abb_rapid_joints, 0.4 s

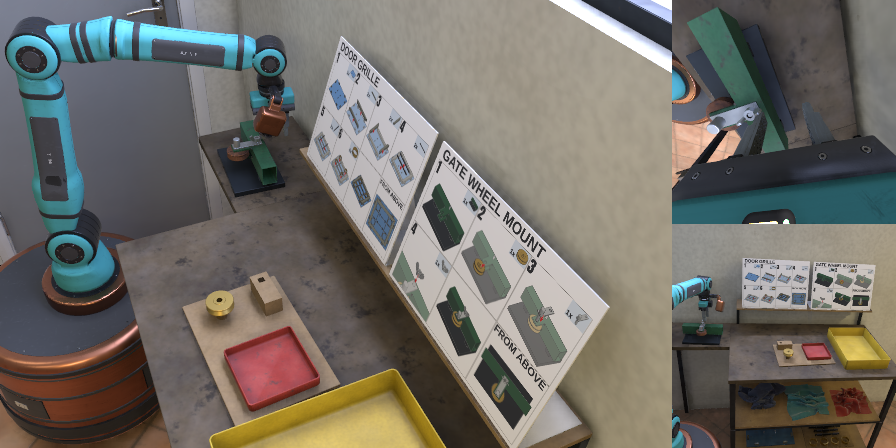R joints 16 1 99 0 80 83, 641 -169 116, 0 0 -100, 99 -16 0, 51. Base. Camera 177 -1670 1123, 30 70 -65, 92 -39 0
MoveAbsJ [16.2,0.8,99.3,-0.1,79.7,83.2], vmax, fine, tool0;
g_MoveTo 50.5;
Set_base [0.0,0.0,0.0];

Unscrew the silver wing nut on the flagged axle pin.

MoveAbsJ [15.7,-2.6,102.9,-0.3,79.4,100.6], vmax, fine, tool0;
g_MoveTo 49.9;
Set_base [0.1,0.0,0.0];
